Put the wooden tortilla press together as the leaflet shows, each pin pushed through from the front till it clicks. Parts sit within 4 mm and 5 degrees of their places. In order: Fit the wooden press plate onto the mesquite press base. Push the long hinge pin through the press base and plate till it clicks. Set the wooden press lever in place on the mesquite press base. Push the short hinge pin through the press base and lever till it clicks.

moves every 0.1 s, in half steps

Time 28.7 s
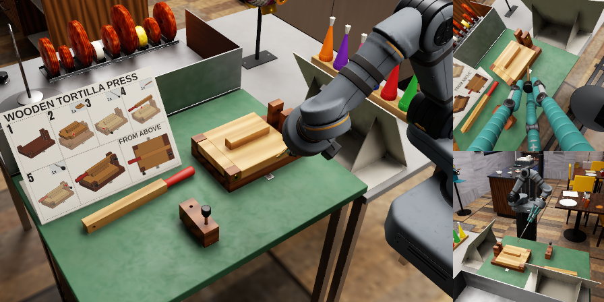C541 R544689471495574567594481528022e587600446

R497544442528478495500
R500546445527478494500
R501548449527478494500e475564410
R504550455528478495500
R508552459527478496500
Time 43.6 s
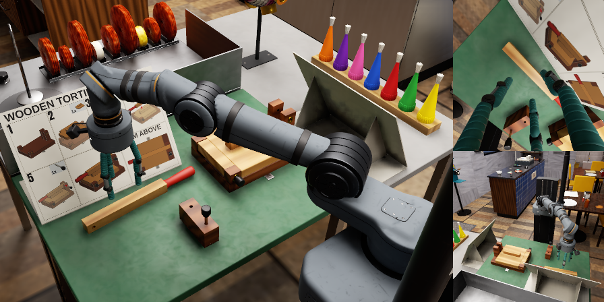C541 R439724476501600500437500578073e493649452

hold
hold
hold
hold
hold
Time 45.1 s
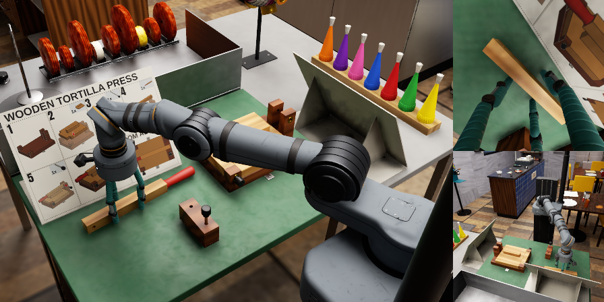C541 R439747478500600500437500578073e491665451

hold
R500500500500498500460
R500500500500498500460
R499500499500500500460
R500500500500500500460
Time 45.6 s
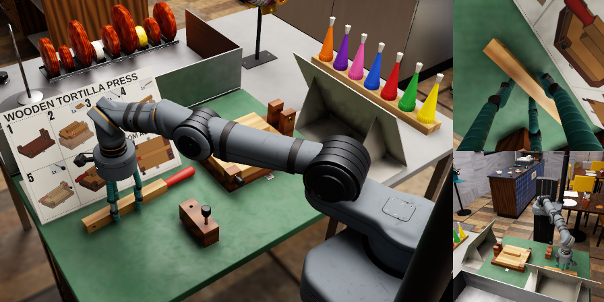C541 R439747477500600500437500577055e491665451

R500500500500500500460
R500500500500500500460
R500500500500500500490
R500500500500500500490
R500500500500500500490
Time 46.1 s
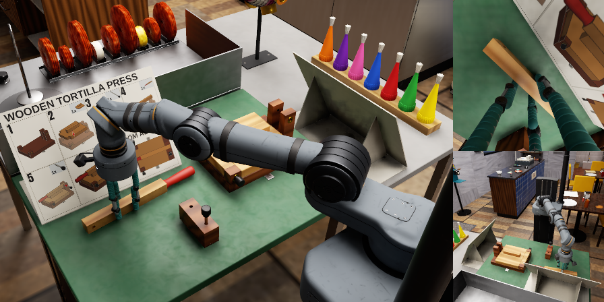C541 R439747478500600500437500577044e491665451

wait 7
R501502501
hold
hold
R501480501
R501454501
R500430500
R501424499e506456500
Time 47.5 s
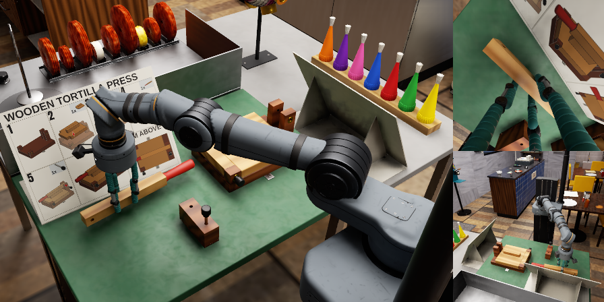C541 R439738478500600500437500577043e492659452

R501450499500500500500
R501484499
hold
hold
R513486502501490499500
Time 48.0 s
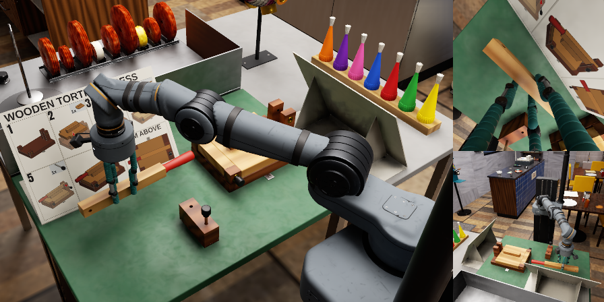C541 R439732478500600500437500578043e492655453

R527472505503478500500
R544456511501466501500
R559444513499458501500
R568434513500450500500
R572428514501444499500
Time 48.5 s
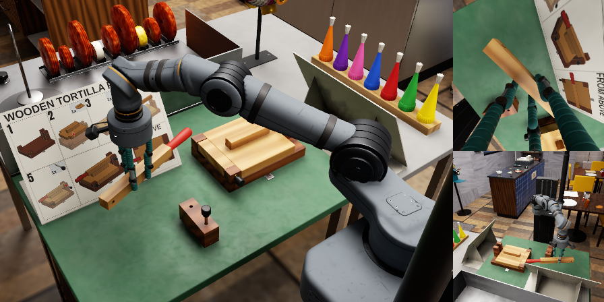C541 R451720480498600502414497551043e507638457

R575426514501440499500
R575426514501440499500
R575426514502442496500
R573428516502442496500
R570430516503442497500
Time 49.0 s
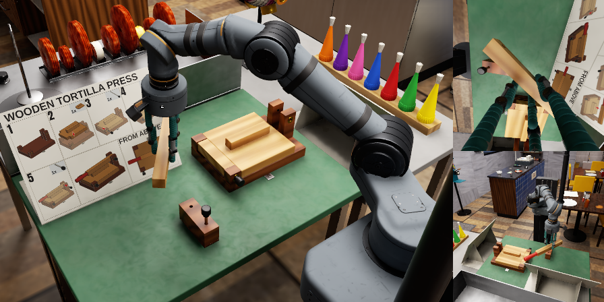C541 R471700484496600504400497497043e527618458

R569432517503440497500
R569440520503440497500
R565450524504440496500
R560460531504440496500
R559470535504440496500e546486508
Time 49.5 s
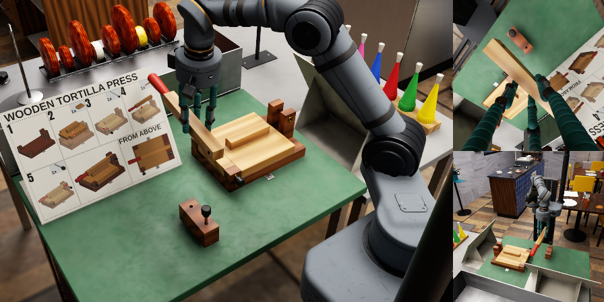C541 R490685490495600506418500443043e545606458

R560482545504442496500
R561492552506442497500
R559506562504440499500
R556520568506440497500
R554534573506444497500
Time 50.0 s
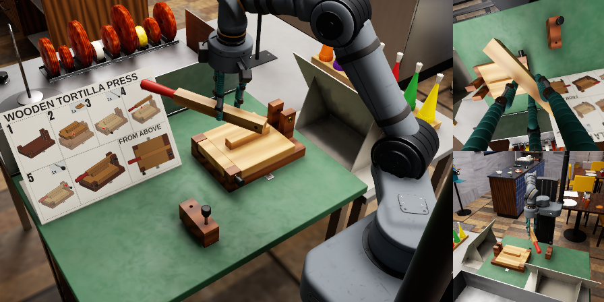C541 R505684503494600507457504410043e557605463

R548542576506444497500
R545546579506442497500
R545548579507442496500
R544550577509442497500
R542550576509442497500
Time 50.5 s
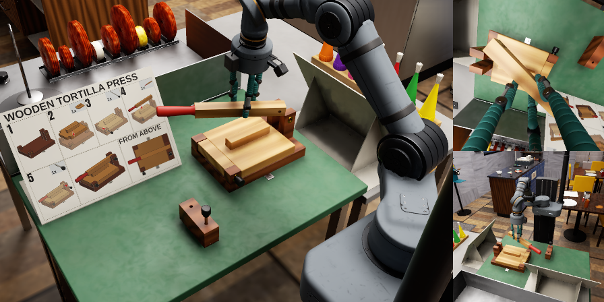C541 R518697524494599509512510401043e561612475

R539546570507448499500
R535540563506454497500
R529530550506464497500
R519520534504474499500
R509508519503486500500
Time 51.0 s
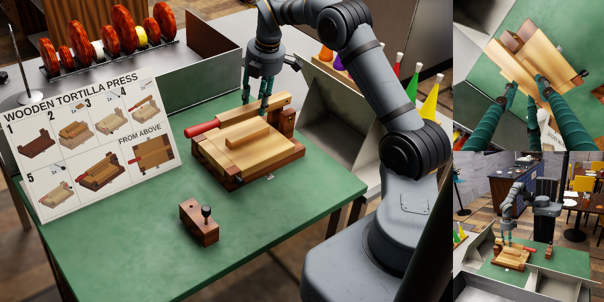C541 R528709541492599511554513417043e565620485

hold
R500498500
hold
R499500499
R496510501500498500500
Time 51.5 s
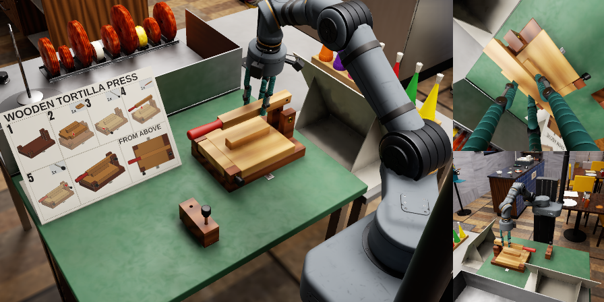C541 R529709542492599511556514418043e565620485

R493520504
R497518500
R503512494501500501500
R507508490
R507508490499500501500
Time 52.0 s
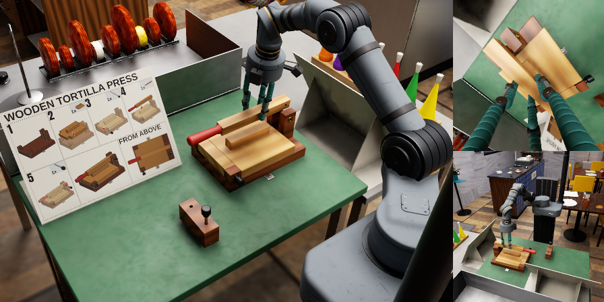C541 R528713542492599512557515419043e565621485

R503512497492500497500
R499514501486500491500
R497516503485500490500
R497516503487500490500
R499518501493500493500
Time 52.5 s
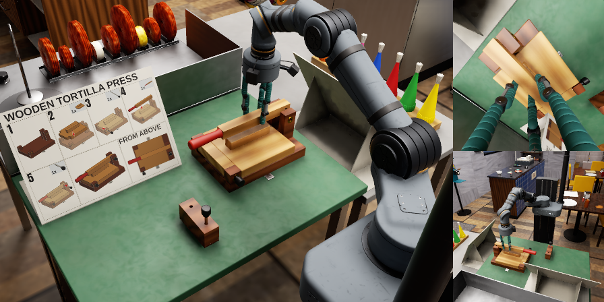C541 R529717541498600501558502418043e558628491

R499524501
R500526500
R501524501
R500514500
hold
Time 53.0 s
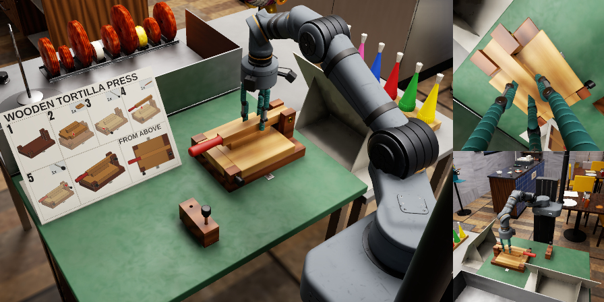C541 R529723542500600500557501418043e557632493

R499502499499500501500
hold
hold
R500504500500500500522
hold
hold
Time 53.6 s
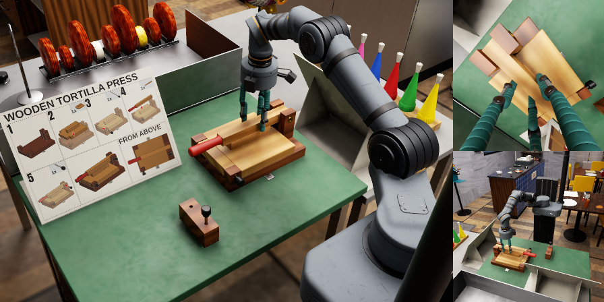C541 R529724541500600500557501418053e557632493

R500500500
hold
hold
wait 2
R500472500e504492496
R494446497500498500484e503480489
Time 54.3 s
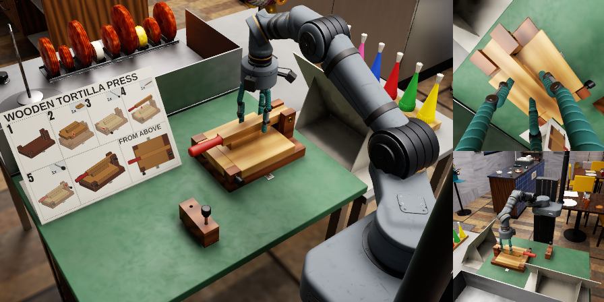C541 R528722541500600500557500418066e557631492

R478440480500492500500
R457448458499484499500
R439462439499480499500
R434476428500480500500
R437486419500480500500
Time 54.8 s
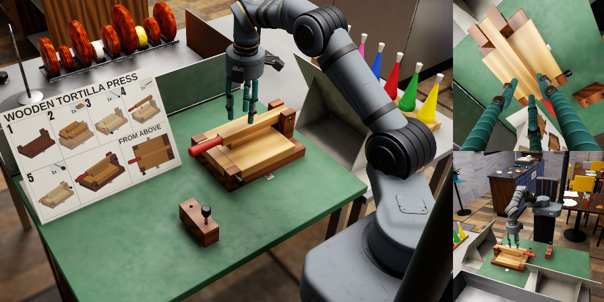C541 R516709529499600501568501427050e552622484

R441488415499480499500
R445490411497480500500
R453494407497480500500
R463498403500476500500e488484450
R468502400500470500500
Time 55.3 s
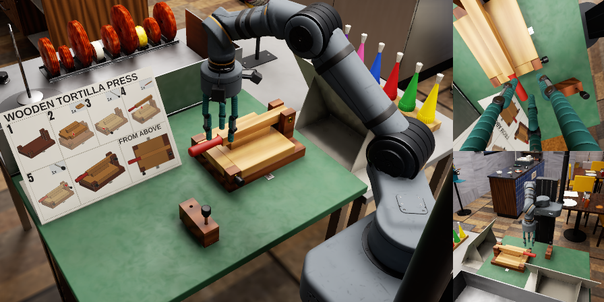C541 R503707507500600500580500440050e546616470

R478504399497470500500
R482508398497470500500
R487512396497472500500
R491512395499476499500
R494512398499478499500
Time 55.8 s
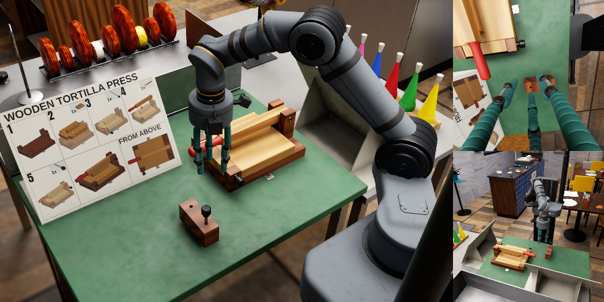C541 R496709479500600500594500465050e545611455

R492512399499478501500
R495510414499480501500
R496506435499484499500
R497504465
hold
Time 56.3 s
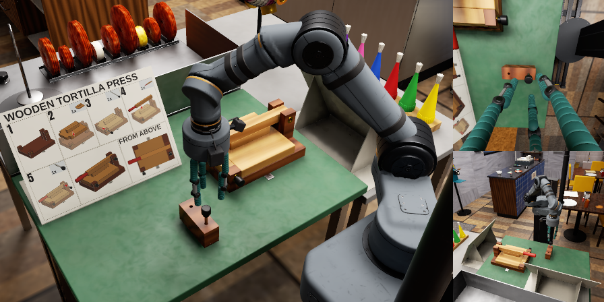C541 R494712456500600500598500482050e544609446

hold
R501500501499500501500
hold
hold
R496524498
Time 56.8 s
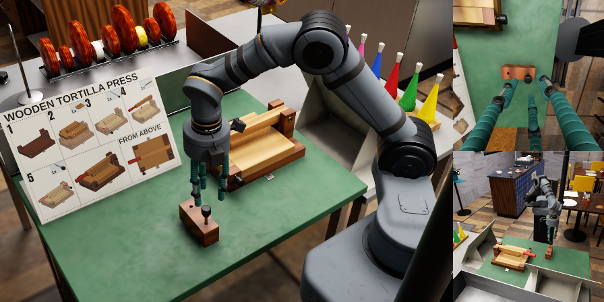C541 R494712456500600500598500482050e544609446

R493546498
R496548498501500499500
R499538499e490526501
R500534497
R500530500
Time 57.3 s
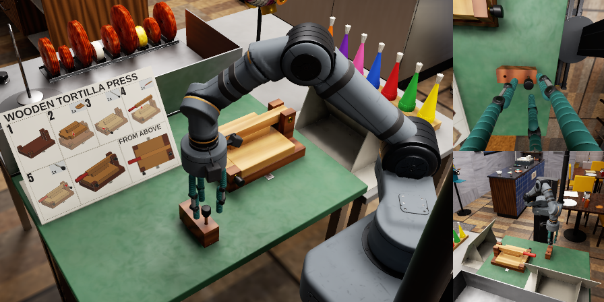C541 R493722456501600500598499482050e540615446

R499518501
R500506500
hold
R500498500500500500460
R500500500500500500460
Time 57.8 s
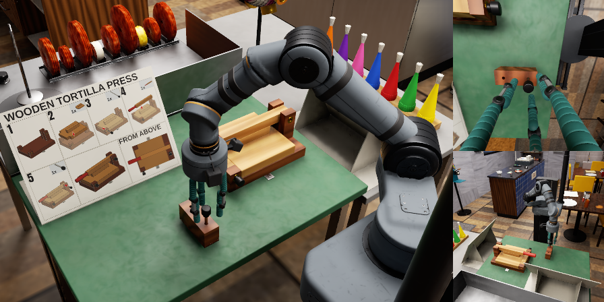C541 R493726456500600500598500482049e539617446

R500500500500498500460
R500500500500500500460
R500500500500500500462
hold
hold
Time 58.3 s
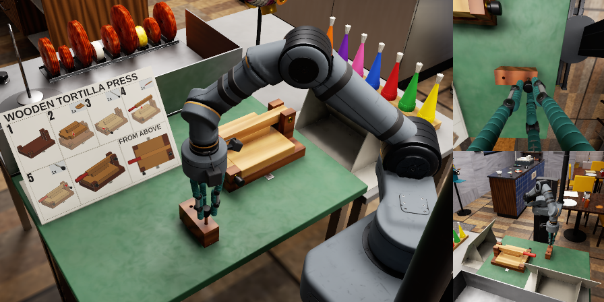C541 R493726456500600500598500482023e539616446

hold
hold
hold
R500484500
R500468500
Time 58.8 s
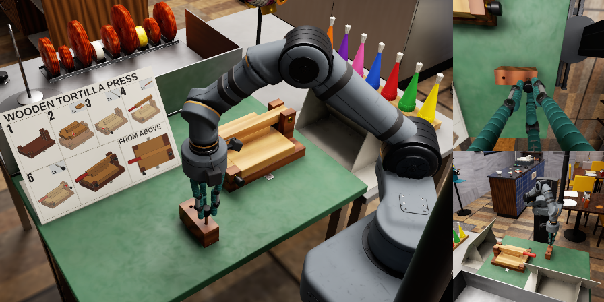C541 R493725456500600500598500482022e539616446

R500450500
R500438500
R499434501
R499438501
R500462500
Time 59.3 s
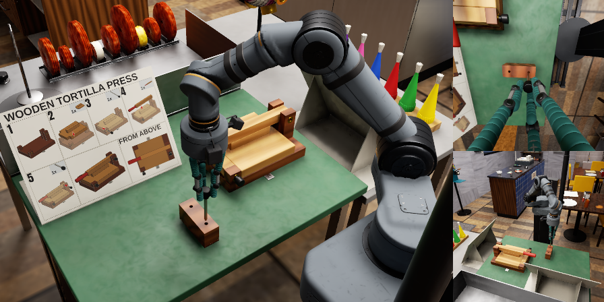C541 R493710456500600500598500482022e545608445

hold
hold
hold
B500499500
B500495500
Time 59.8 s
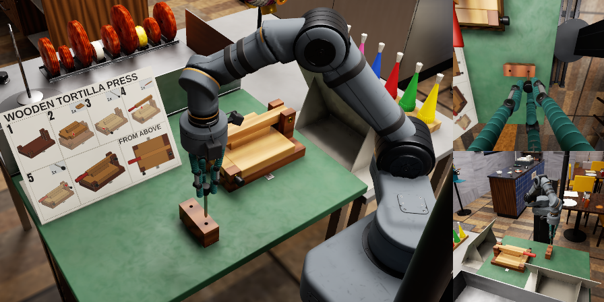C541 R493707456500600500598500482022e545607445

B500487500
B500478500
B500469500
R503498503 B500460500
B500453500
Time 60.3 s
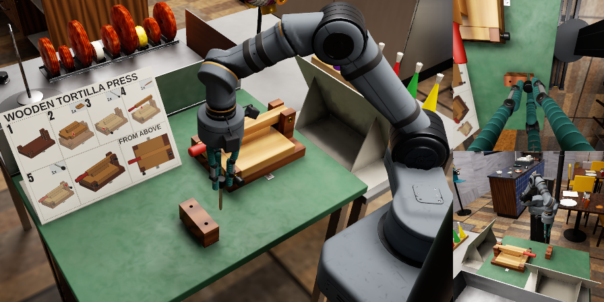C541 R504707463501600500598499482022e556607453

B500447501
B500442501
B500437500
B500434500
B500432500
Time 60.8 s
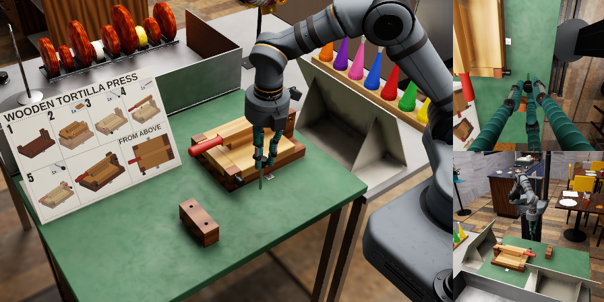C541 R531707482500600500598500482022e583607471

B501431500
B501432500
B499434501
B500438501
B501442500
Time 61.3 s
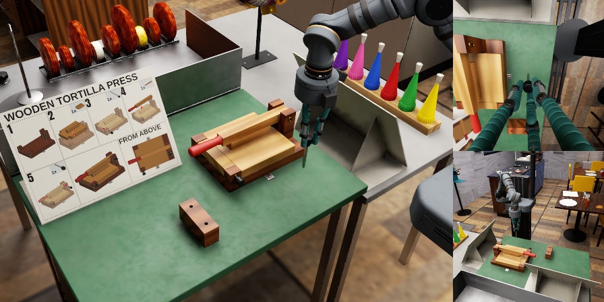C541 R562707503500600500598500483022e613607493

B500447500
B500453500
B500460500
B500469500
B500477500
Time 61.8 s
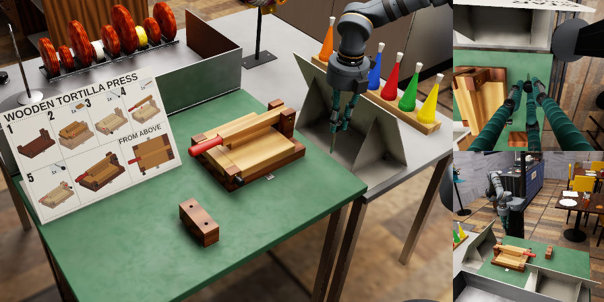C541 R580707516500600500598500483022e633607507

B500486500
hold
R499500499
hold
hold
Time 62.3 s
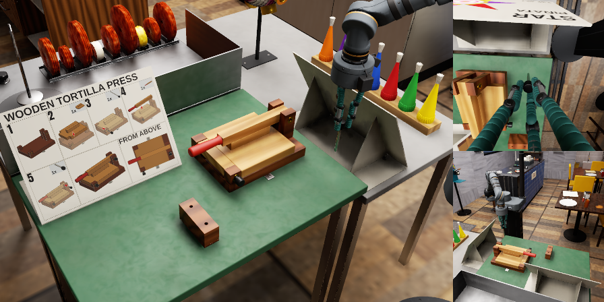C541 R584707519501600500598500483022e635607508

hold
hold
Re494490500
hold
Re490484498
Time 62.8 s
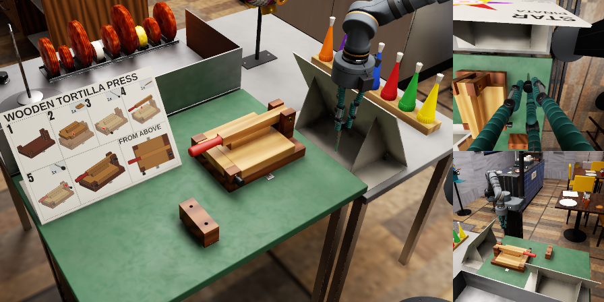C541 R584707519500600500598500483022e635606509

Re487482498
R497498497506496500500
R495498491514490497500e486490477
R492498486521484496500e478490466
R488500484526482495500
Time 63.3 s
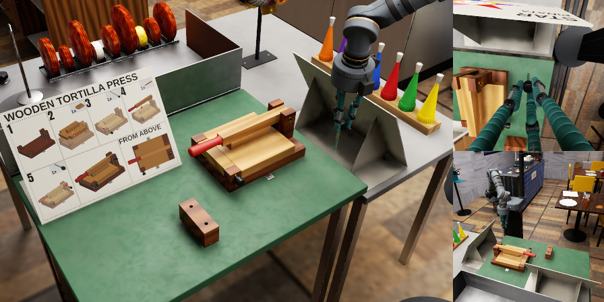C541 R583707518501600509599500489022e631602504

R485500484528480495500
R488502484531478495500
R489502483531478495500
R486504483531480495500
R486506486531480495500
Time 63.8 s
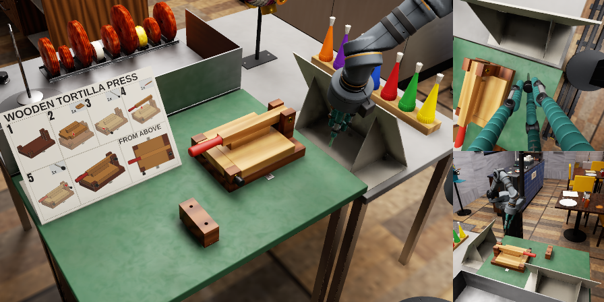C541 R579707513502593537600495508022e624604492

R489508486530478494500
R490508487530478494500
R489508488530480494500
R490510490530480494500
R492510491531478495500
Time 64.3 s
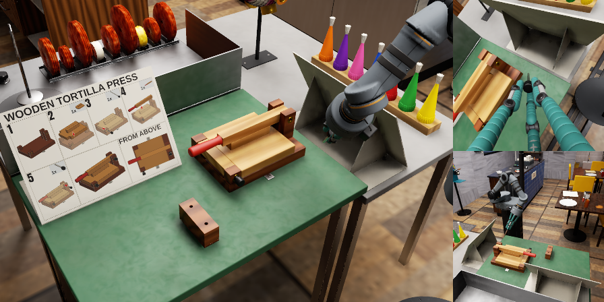C541 R576710510498579561596484525022e616609479

R493512493531478495500
R493512493528480495500
R493514496528480495500
R496514498530478496500
R497514500530476496500
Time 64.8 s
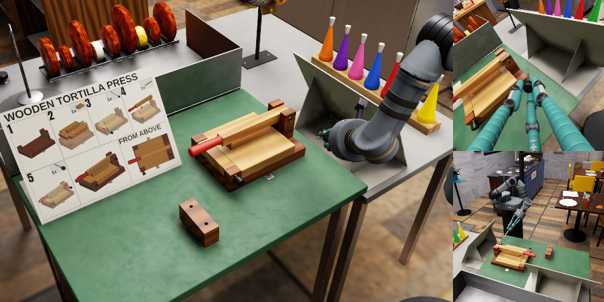C541 R574713508488561578589471536022e610619465

R499514501528478495500
R499514501528478495500
R498516504528478495500
R500516506530478496500e499562462
R501516507528478495500
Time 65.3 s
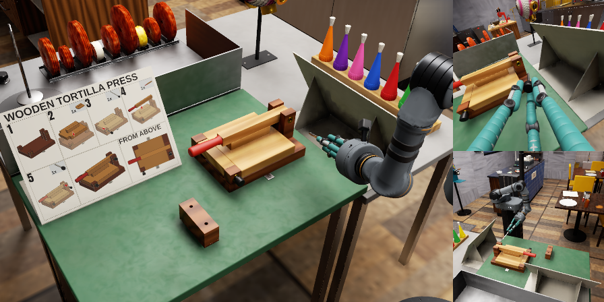C541 R574717509473539588579456544022e607634453

R503516509528478495500
R503516509528478495500
R503516511530478496500
R504518513528478495500
R507518513530478494500
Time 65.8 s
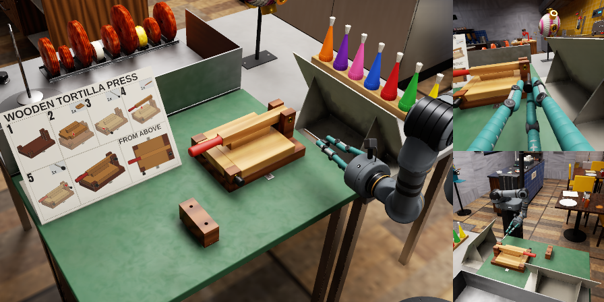C541 R575723512454513588565439544022e607654444

R510518510530480494500
R500512517524484496500
R484506529511492497500
R481502526
R490500513500498500500
